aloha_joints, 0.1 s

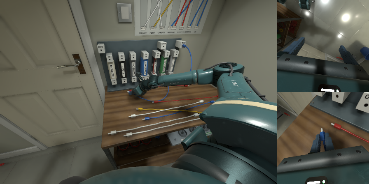R joints 91 69 -110 104 -114 24 25, 559 -296 50, 67 32 -66, 43 -91 -1, 15. L joints 147 89 -121 125 -74 110 -142, 301 379 210, 0 -1 -100, 1 100 -1, 110. Torso joints 319. Base. Head -34 38. Camera 101 -48 460, 65 -44 -61, -56 -83 0
[2.560, 1.554, -2.105, 2.181, -1.283, 1.926, -2.473, 1.00, 1.582, 1.208, -1.927, 1.818, -1.987, 0.418, 0.434, 0.14, 0.319, 0.000, 0.000, 0.000, -0.591, 0.662]

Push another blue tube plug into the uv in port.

[2.560, 1.554, -2.105, 2.181, -1.283, 1.926, -2.473, 1.00, 1.641, 1.325, -1.892, 1.879, -1.943, 0.510, 0.417, 0.00, 0.319, 0.000, 0.000, 0.000, -0.591, 0.662]
